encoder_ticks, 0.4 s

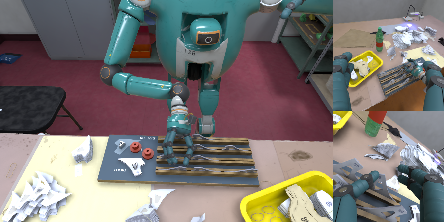R joints 42 31 -58 109 -21 -75 131, 545 -80 111, 93 1 -37, 23 -81 54, 34, tips 0 -26 146, 12 25 147, -12 25 147. L joints 49 83 11 136 -92 77 -47, 405 221 496, 76 -41 -50, -44 -90 7, 126, tips 0 75 145, 12 -74 147, -12 -74 147. Torso joints 481. Base. Camera 881 -97 716, -67 -4 -74, -5 100 -1
2523,2400,1393,3286,1809,1199,3535,34,0,-26,146,12,25,147,-12,25,147,2610,2996,2172,3592,1007,2921,1517,126,0,75,145,12,-74,147,-12,-74,147,481,0,0,2048

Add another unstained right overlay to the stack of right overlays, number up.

2506,2390,1370,3259,1774,1216,3565,34,0,-26,146,12,26,147,-12,25,147,2609,2996,2172,3592,1006,2921,1517,126,0,75,145,12,-74,147,-12,-74,147,481,0,0,2048
